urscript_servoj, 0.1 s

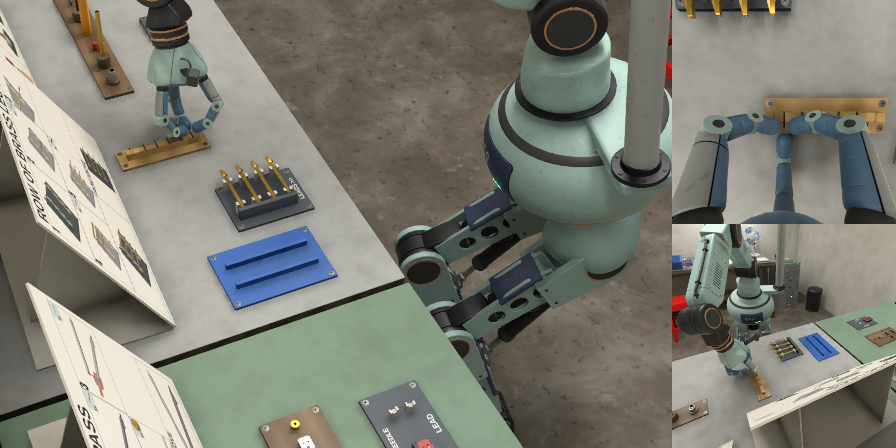R joints 10 42 71 23 67 -7, 556 -20 815, -10 36 -93, 96 -22 -19, 11, tips 0 -13 132, 12 7 132, -12 7 133. Torso joints 174. Camera 614 1378 2005, -15 -69 -71, -98 18 4
servoj([0.1802, 0.7411, 1.2444, 0.4074, 1.1750, -0.1188])
rq_move(235)
set_thumb([0.000, -0.013, 0.132])
set_index([0.012, 0.007, 0.132])
set_middle([-0.012, 0.007, 0.133])
set_torso([0.174])

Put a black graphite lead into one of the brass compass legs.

servoj([0.1799, 0.7420, 1.2449, 0.4074, 1.1731, -0.1191])
rq_move(245)
set_thumb([0.000, -0.009, 0.132])
set_index([0.008, 0.005, 0.132])
set_middle([-0.008, 0.004, 0.133])
